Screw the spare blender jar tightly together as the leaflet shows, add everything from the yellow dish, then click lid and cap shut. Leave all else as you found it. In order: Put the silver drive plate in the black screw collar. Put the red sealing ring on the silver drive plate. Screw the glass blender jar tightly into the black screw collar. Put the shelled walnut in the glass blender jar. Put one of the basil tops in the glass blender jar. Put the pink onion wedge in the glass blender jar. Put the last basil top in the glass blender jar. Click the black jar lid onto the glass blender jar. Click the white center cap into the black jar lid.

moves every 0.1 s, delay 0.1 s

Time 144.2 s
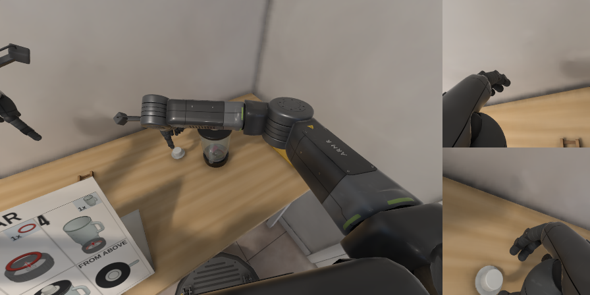C549 R459610360500600500492500600050t515514625i524579626m506579626r490540566l479539560e541562327 L377572334500600500582500443096t516527614i521379614m504379616r488378612l472384594e369535247 E490549

R502524500
R502527500
R501526499e499512497
R501522499e499508498
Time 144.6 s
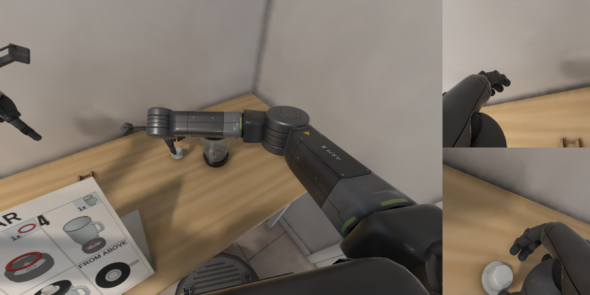C549 R459621360500600500492500600050t515514625i524579626m506579626r490540566l479539560e541568326 L377572334500600500582500443096t516527614i521379614m504379616r488378612l472384594e369535247 E490549

R501515499
R501511499
R501505499
hold
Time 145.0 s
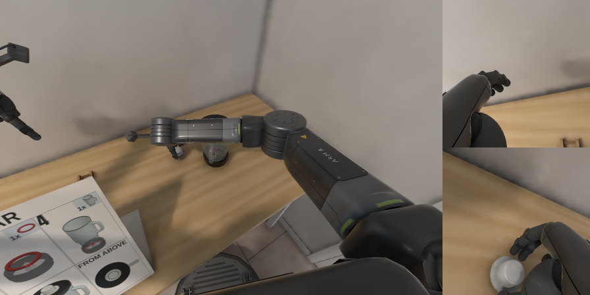C549 R459626360500600500492500600050t515514625i524579626m506579626r490540566l479539560e540570325 L377572334500600500582500443096t516527614i521379614m504379616r488378612l472384594e369535247 E490549

hold
Rt500506500i500495500m500495500
Rt500512500i500490500m500489500
Rt500513500i500488500m500487500
Rt500503499i500498499m500498499
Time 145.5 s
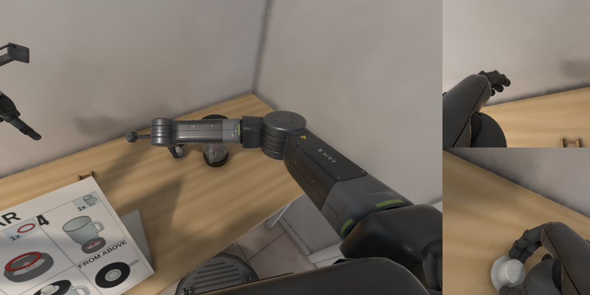C549 R459626360500600500492500600031t515524625i524570626m506569626r490540566l479539560e540570325 L377572334500600500582500443096t516527614i521379614m504379616r488378612l472384594e369535247 E490549

Rt500510498i499496499m500496498r500500498l500500499
Rt501519494i499492498m499491496r500500497l501500497
Rt502525492i499488497m499487495r500500497
Rt502523493r500500497l501501497
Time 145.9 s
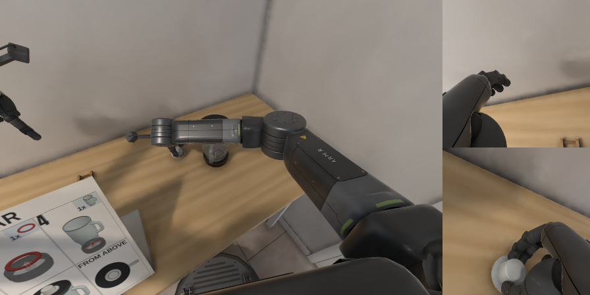C549 R459626360500600500492500600026t515527624i524568625m506569625r490540563l479539557e540570325 L377572334500600500582500443096t516527614i521379614m504379616r488378612l472384594e369535247 E490549

R502496499t501517496i499490498m500489497r500500497
R502490499t501515496i499492498m500490497r500500497l501501498
R501480500r500500497l500500498
R501468500m500491497l500500498
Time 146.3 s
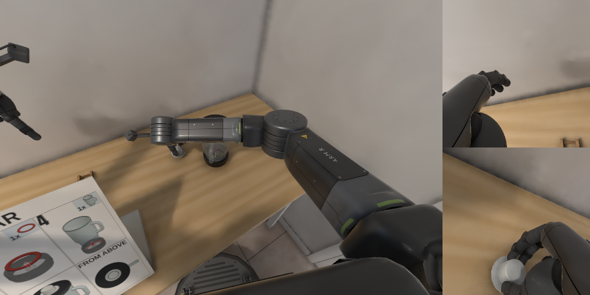C549 R459622360500600500492500600027t515526624i524567625m506569625r490540560l479540554e541568326 L377572334500600500582500443096t516527614i521379614m504379616r488378612l472384594e369535247 E490549

R501456499r500501497l500500498
R501446499e500471504
R503439499e500467504
R506436499r500501499l500501499e502466503
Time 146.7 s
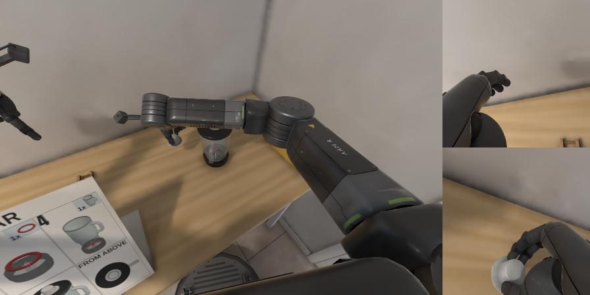C549 R460602360500600500492500600027t515526624i524567625m506569625r490541557l479540552e541558327 L377572334500600500582500443096t516527614i521379614m504379616r488378612l472384594e369535247 E490549

R514438497500500500500e508468503
R526442497l500501499
R541455496t502518495i498492498r499501499l500501499
R554473495t502520494i498491498m500489497
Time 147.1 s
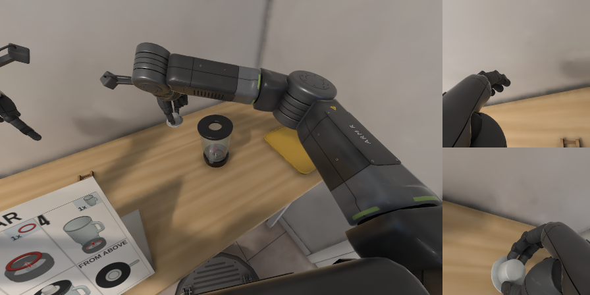C549 R469579359500600501492499600027t515526624i524567625m506569625r490542556l478541551e550547329 L377572334500600500582500443096t516527614i521379614m504379616r488378612l472384594e369535247 E490549

R560488495t502523493i498489497m500488496
R557496495t502524492e551502498
R548498495e544499495
R538498495
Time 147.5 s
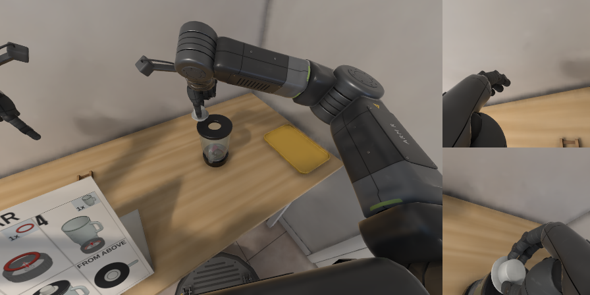C549 R491575357500600500492500600026t515527624i523567625m506569625r490543556l478542551e570546328 L377571334500600500582500443096t516527614i521379614m504379616r488378612l472384594e369535247 E490549

R525495497
R513501498t502522493
Rt501516496i499492498m500491497
hold
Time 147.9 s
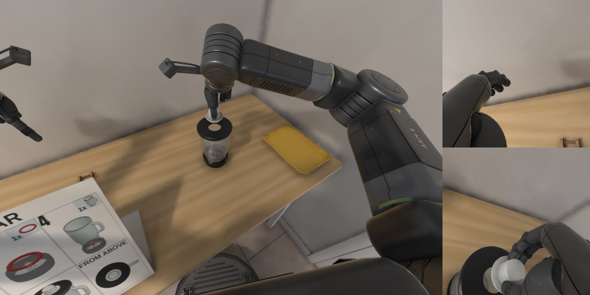C549 R497576357500600500492500600026t515527624i524568625m506569625r490543556l478542551e576547327 L376573334500600500582500443096t516527614i521379614m504379616r488378612l472384594e368536247 E490549

R502499499
R502501499
R502508499501500500500
R502515498502500499500
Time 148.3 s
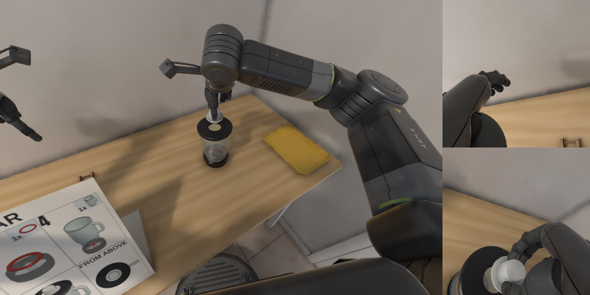C549 R497577357500600501492499600027t515526624i524567625m507569625r490543556l478542551e577548327 L376573334500600500582500443096t516527614i521379614m504379616r488378612l472384594e369536247 E490549

R501517498
R501515499
R501512499
R502509499
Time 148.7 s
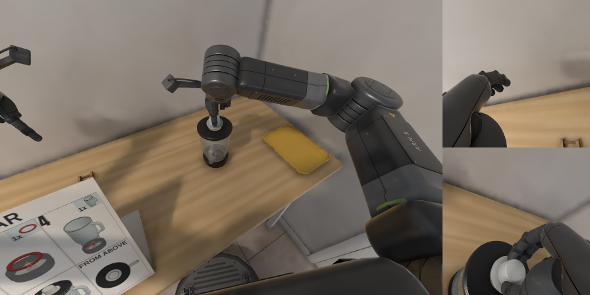C549 R498584357501600502492498600027t515526624i524567625m507569625r490543556l478542551e577552327 L376573334500600500582500443096t516527614i521379614m504379616r488378612l472384594e369536247 E490549

R501507499
R501506499
R502506499t501518495
R502507499t502520493i499490497m499490496
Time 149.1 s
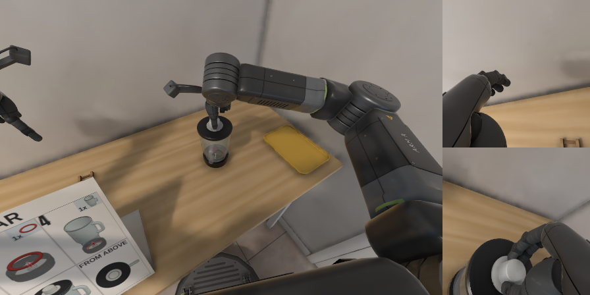C549 R497586357501600502492498600027t515526624i524567625m507569625r490543556l478542551e577553327 L376572334500600500582500443096t516527614i521379614m504379616r488378612l472384594e369536247 E490549

R502508499500500500500t502523493i498489497m499488496
Rt502523493i498488497
hold
R502505500
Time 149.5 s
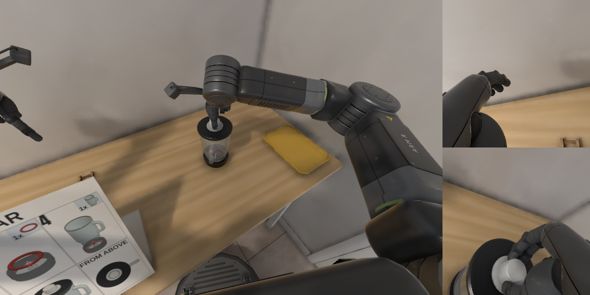C549 R497586357500600503492497600026t515527624i524567625m506568625r490543556l478542551e578553327 L376573335500600500582500443096t516527614i521379614m504379616r488378612l472384594e369536247 E490549

R502501500
R502497499
R502494499
R502492499t502521494i498489497m500489496
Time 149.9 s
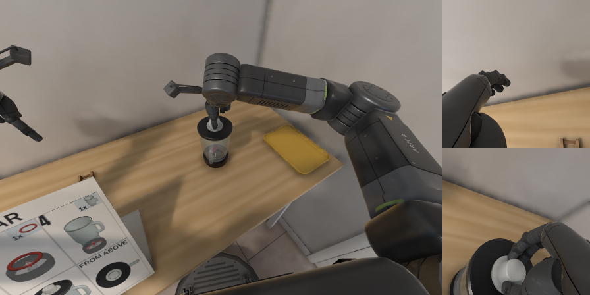C549 R498585356501600502492498600026t515527624i524567625m506569625r490543556l478542551e578553327 L377573334500600500582500443096t516527614i521379614m504379616r488378612l472384594e369536247 E490549

Rt502517495i499491497m500491497
R501493499t502520494i499490497m500490496
Rt502523493i499489497m500489496
Rt502524492i498488496m500488495
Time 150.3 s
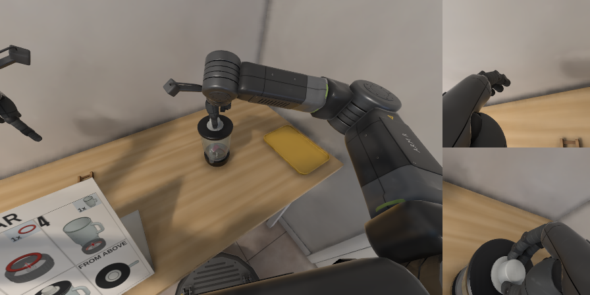C549 R498584356501600502492498600026t515526624i524567625m506568625r490543556l478542551e577552327 L376572334500600500582500443096t516527614i521379614m504379616r488378612l472384594e369536246 E490549

hold
hold
hold
hold
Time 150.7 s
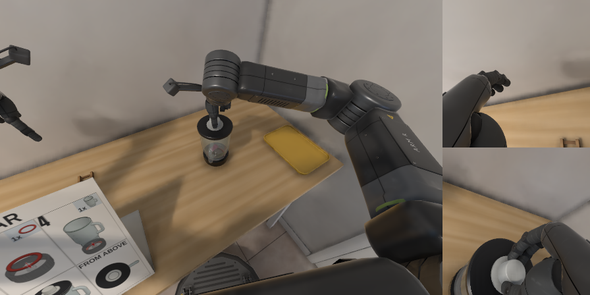C549 R498584356501600502492498600026t515526624i523567625m506568625r490543556l478542551e577552327 L376573334500600500582500443096t516527614i521379614m504379616r488378612l472384594e369536246 E490549

R503500500
R503502501
R503503501
R502502500
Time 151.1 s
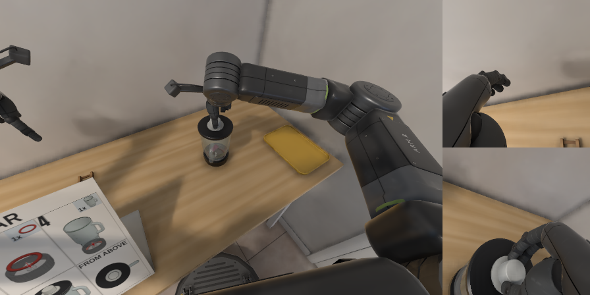C549 R498585357501600503492498600026t515527624i523567625m506568625r490543556l478542551e578553327 L376573334500600500582500443096t516527614i521379614m504379616r488378612l472384594e369536246 E490549

hold
Rt500516496i499491498m500492498
R502501498t501518495i499490497m500491497
Rt501520494i499489497m500489497
Rt501517495i499491497m500491497
Rt500506499i499497499m500497499
Rt500499500i500501500m500501500
Rt500498500i500501500m500501500
Rt500498500i500501500m500501500
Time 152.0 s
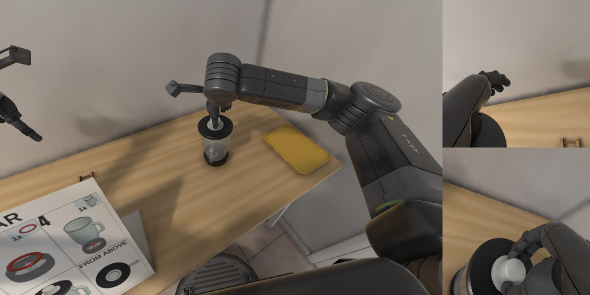C549 R498586357501600502492498600030t516525624i524570625m506571626r490543556l478542551e578553327 L376573334500600500582500443096t516527614i521379614m504379616r488378612l472384594e369536247 E490549

Rt500497500i499502500m500502500
Rt500493500i499505500m500505500r500499501l500499501
Rt500491500i499510500m500509499r501497503
Ri499510500m500507499r500498506l501498505
Ri500504500m500502500l501499504
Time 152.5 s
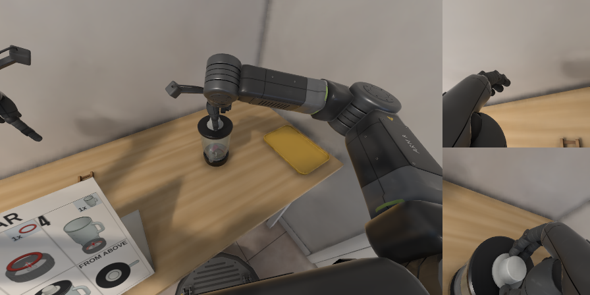C549 R498586357501600502492498600046t515518624i523578625m506579625r490540558l478541552e578554327 L376573334500600500582500443096t516527614i521379614m504379616r488378612l472384594e369536247 E490549

R501497500i500498500r500500503
R501490499r500500502l501499503
R502481499m500499500r500500502
R505470500r500500502l500499502e502483500
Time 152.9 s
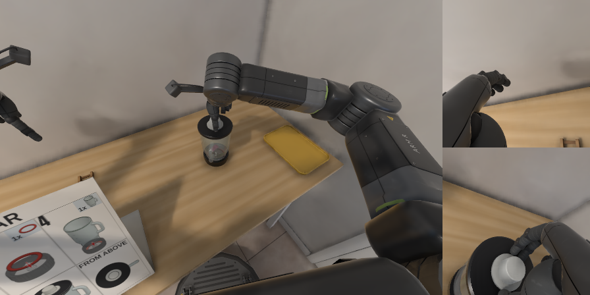C549 R498584357501600502492498600048t515515624i523579625m506579625r490540563l479539557e578552327 L376573334500600500582500443096t516527614i521379614m504379616r488378612l472384594e369536247 E490549

R512466501500499500500r500500502l500500502e507480498
R529474504499497500500r500500502e526487492
R545487506499496500500
R551496507499495501500
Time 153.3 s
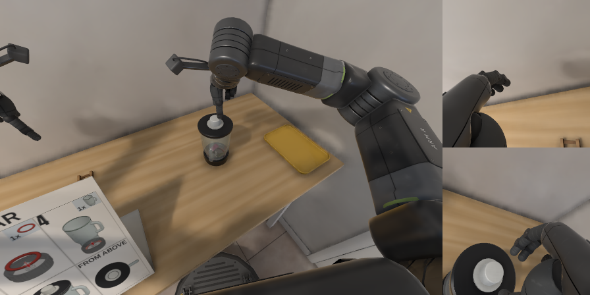C549 R506573358501600502490499599048t515515624i523578625m506578625r490540566l479539559e587546324 L377572334500600500582500443096t516527614i521379614m504379616r488378612l472384594e369535247 E490549

R546500506499494501500
R535499504499495500500
R524498503499497500500
R512497501
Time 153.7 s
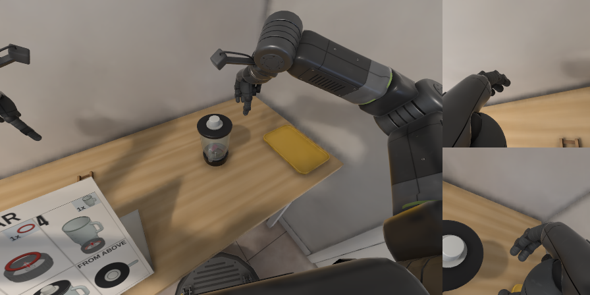C549 R522572361500600500483500599048t515515624i523578625m506578625r490540566l479539559e600549317 L376572334500600500582500443096t516527614i521379614m504379616r488378612l472384594e368535247 E490549

R505498500
R501499499
hold
hold
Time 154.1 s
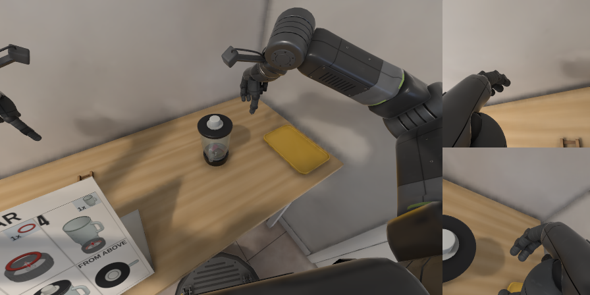C549 R524572361500600500482500598048t515515624i523578625m506578625r490540566l479539559e601549316 L376572334500600500582500443096t516527614i521379614m504379616r488378612l472384594e368535247 E490549

hold
hold
hold
hold
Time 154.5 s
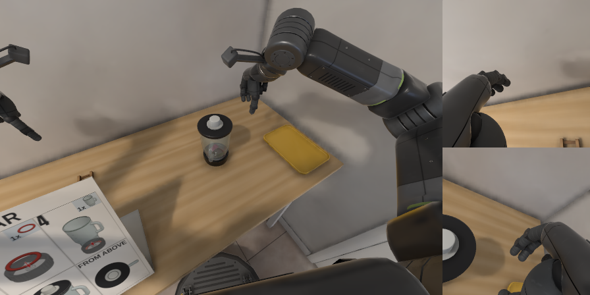C549 R524572361500600500482500598048t515515624i523578625m506578625r490540566l479539559e601549316 L376572334500600500582500443096t516527614i521379614m504379616r488378612l472384594e368535247 E490549

hold
hold
hold
hold
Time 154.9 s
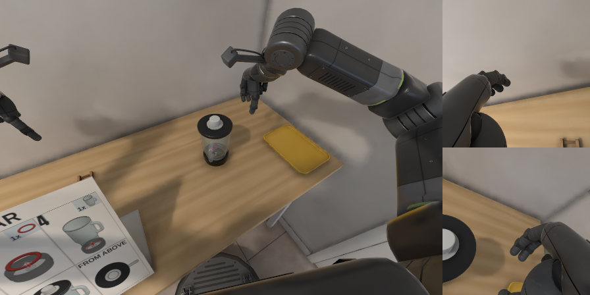C549 R524572361500600500482500598048t515515624i523578625m506578625r490540566l479539559e601549317 L376572334500600500582500443096t516527614i521379614m504379616r488378612l472384594e368535247 E490549

done
